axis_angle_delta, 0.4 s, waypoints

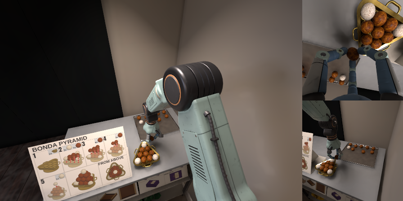R 456 -41 107, 0 -1 -100, 35 94 -1, 28, tips 0 -23 146, 19 11 146, -19 11 146. Base. Camera 49 170 739, 72 -37 -59, -46 -89 0

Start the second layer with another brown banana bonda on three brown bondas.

position: -3.5 7.0 -0.3; rotation: 0.32 0.36 0.88 1.0; gripper: 1.4; thumb: 0.0 0.5 -0.2; index: -0.6 -0.4 -0.3; middle: 0.6 -0.3 -0.2
base: 0.0 0.0 0.0
